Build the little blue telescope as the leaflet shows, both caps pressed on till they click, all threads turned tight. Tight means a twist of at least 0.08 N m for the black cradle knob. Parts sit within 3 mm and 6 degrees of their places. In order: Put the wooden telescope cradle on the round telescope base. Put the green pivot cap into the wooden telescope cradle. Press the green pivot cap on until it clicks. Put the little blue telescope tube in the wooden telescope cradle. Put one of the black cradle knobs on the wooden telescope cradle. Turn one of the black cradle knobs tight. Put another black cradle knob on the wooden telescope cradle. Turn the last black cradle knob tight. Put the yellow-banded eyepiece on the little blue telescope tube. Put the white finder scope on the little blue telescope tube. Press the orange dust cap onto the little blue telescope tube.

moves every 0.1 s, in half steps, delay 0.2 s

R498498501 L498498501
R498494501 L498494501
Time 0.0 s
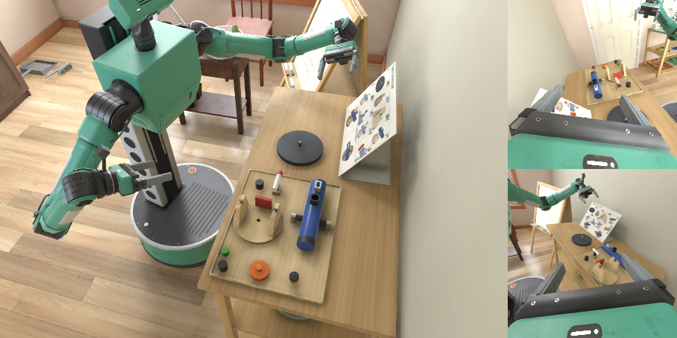C549 R426697420579530554561464430110e325750413 L560696525473530409418542538110e516729627

R498482501e500482500 L498480501e500482497
R497464502e500464500 L497464502e499464498
R497452502e500452497 L497450502e502454499
R497446502e501450492 L497446502e504454495
R498450501e502452493 L500450503e504456495
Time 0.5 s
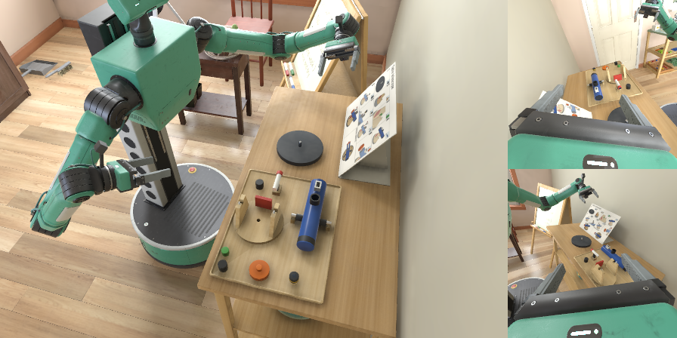C549 R426692420579530554562464430110e325746412 L560690525473530409418541539110e517725627

R498456501e500456497 L500456500e502458496
R500460503e500460500 L498460501e500460497
R500464503e500462503 L497464502e499462498
R498474501e499470508 L497474502e496470501
hold
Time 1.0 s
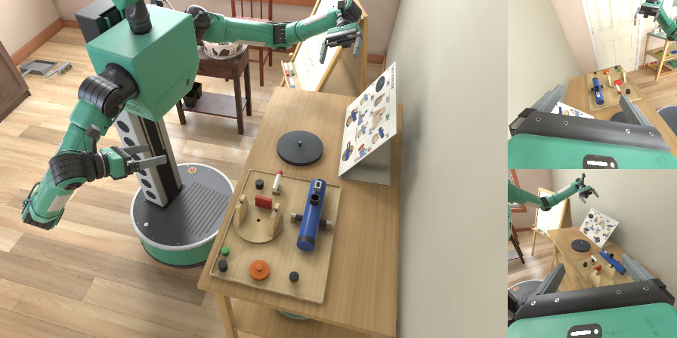C549 R426679420579530554562464430110e325733411 L560678525473531409418541539110e517713626

hold
hold
hold
R497498502
B500499501
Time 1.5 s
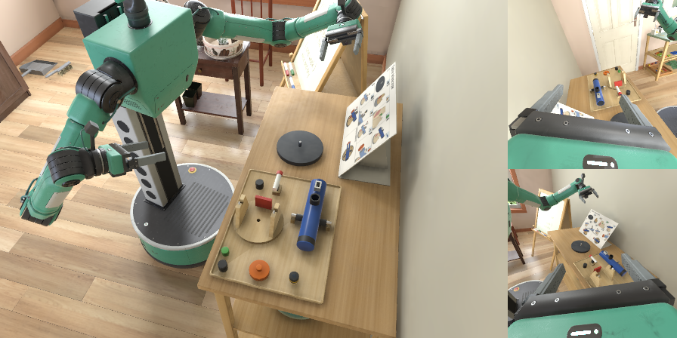C549 R426677420579530554562464430110e325730413 L560676525473530409418541538110e516710627

B501493503
B503483507
B505473511
B506464514
B508456517
B509449521
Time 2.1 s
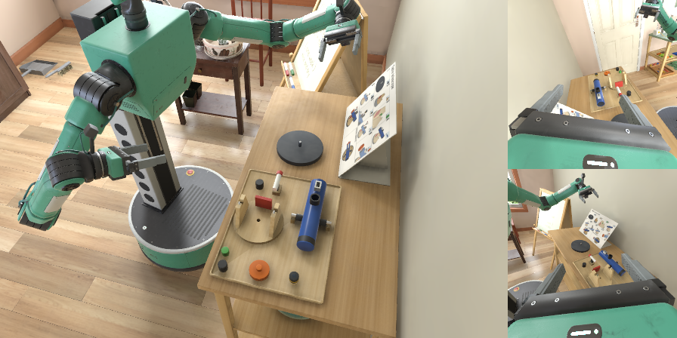C549 R427677416578531555563464431110e325730405 L559676523475530408417541537110e513709623

B510444523
B511438525
B512435526
L498498497 B512433527
B513434527
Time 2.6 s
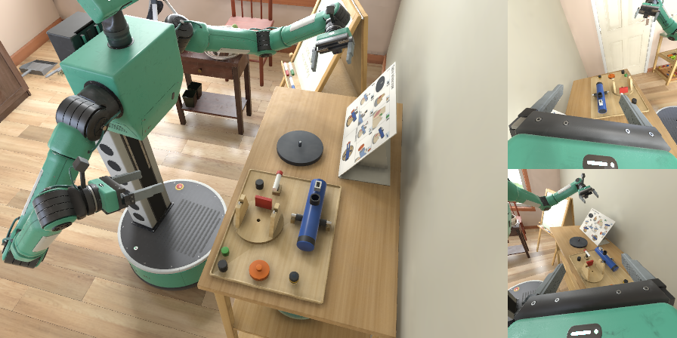C549 R428677391573531561568464436110e328730373 L551676509482530406414541530110e497709605

B512435527
B511439525
B510443523
B509449521
B508456518
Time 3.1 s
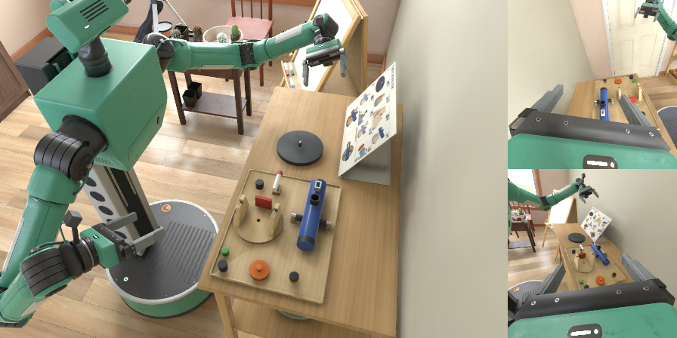C549 R433677360566530568574465443110e336730333 L544676490492531405411541521110e481709581

B507464515
B505473511
B503482507
B501492503
hold
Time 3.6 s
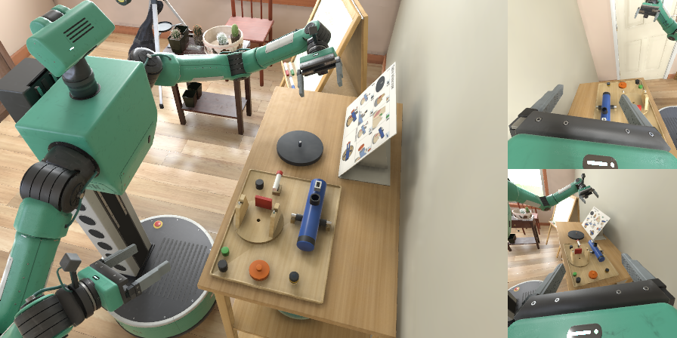C549 R438677342562530573578465448110e343730308 L541676478498531405410541515110e471709565

hold
hold
hold
hold
hold
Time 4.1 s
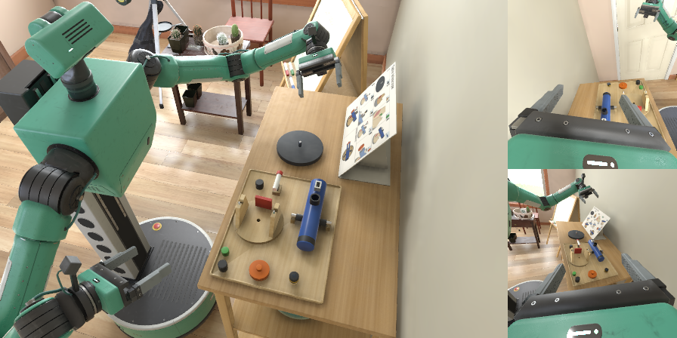C549 R439677341561530573578464449110e344730306 L540676478498530405410541515110e470709564

hold
hold
E513502
E537504
E559507
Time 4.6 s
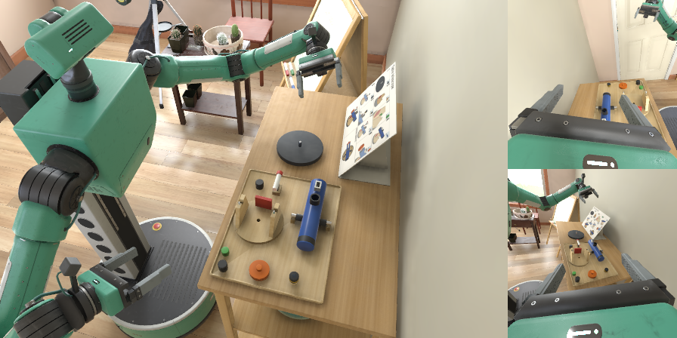C549 R439677341561530573578464449110e343730306 L540676478498530405410541515110e470709564

E563508
E546506
hold
hold
hold
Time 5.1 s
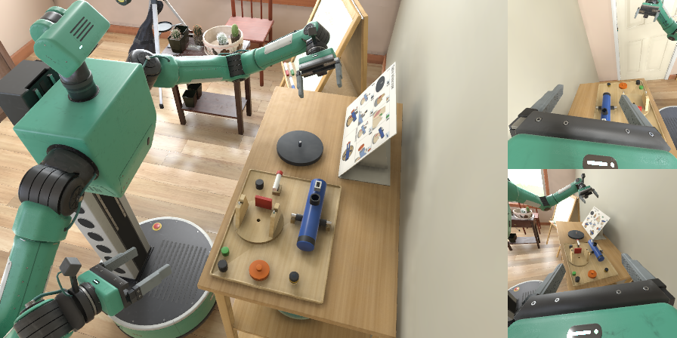C549 R439677341561530573578464449110e343730306 L540676478498530405410541515110e470709564

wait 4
L498500500500500498500
L496504496502502496500
L493510491505504490500
L491518485509508483500
L488526479512510477500
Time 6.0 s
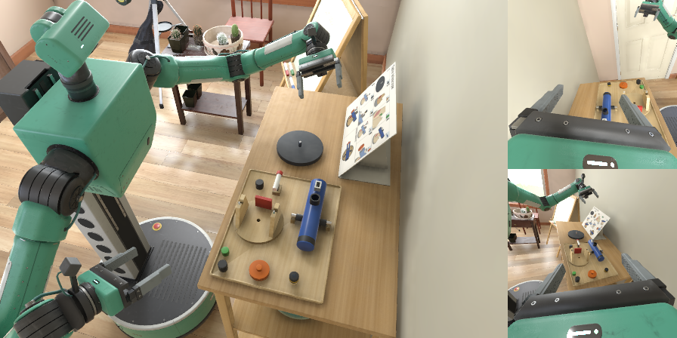C549 R439677341561530573578464449110e344730306 L540676477498531405411543516110e470710563

L486532475514512471500e506498496
L484538473517516467500e506496496
L482544471519520462500e507498491
L479548468521526456500e507500489
L475554466522530452500e509502487
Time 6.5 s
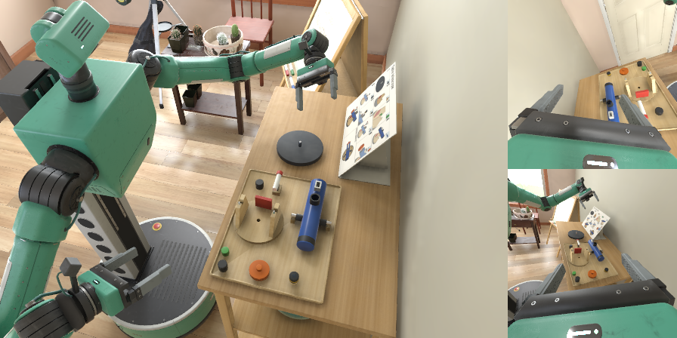C549 R439677341561530573578464449110e344730306 L537684471497543410426559531110e471710562

L473558466524534450500e509502487
L471562466526540446500e509502485
L469562466526546444500e509500485
L465566469528552442500e511498485
L466568473529556440500
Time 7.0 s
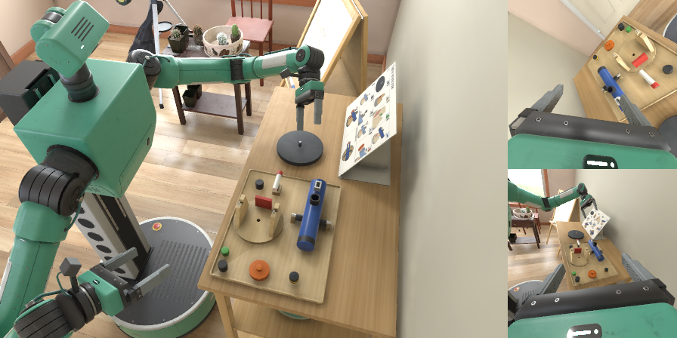C549 R439677340561530573578464449110e344730306 L531700462496563423472574562110e473710559

L464566475529562440500
L464562477530566442500
L464560479530570442500
L462558481530576444500
L463556485532580445500
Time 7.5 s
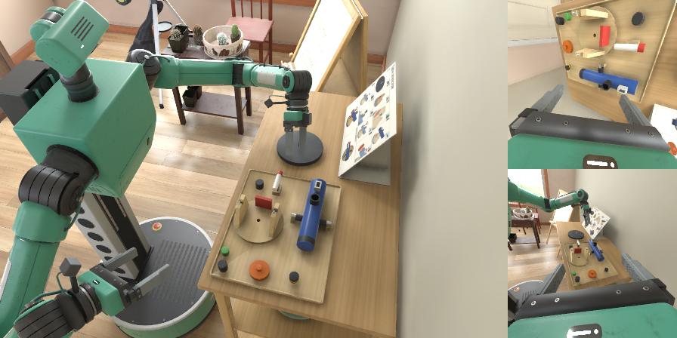C549 R439677340561530573578464449110e344730306 L522719454500583445549548573110e476711555

L463552485532582447500
L461546487532582449500
L463540489532582453500e509502483
L465536491533582455500e509504481
L465532491533582459500e509502483
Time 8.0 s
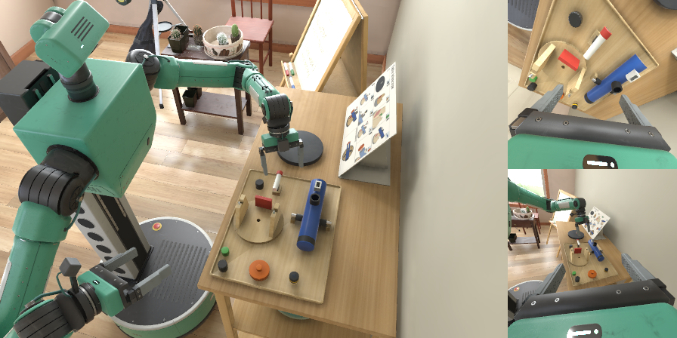C549 R439677340561530573578464449110e344730306 L512734449513594467598492518110e478710551

L465526493533578461500e507502487
L465522493531576463500e507500485
L467518495532574467500e507500485
L469514494532570469500e507500485
L469512494530566470500e505500486
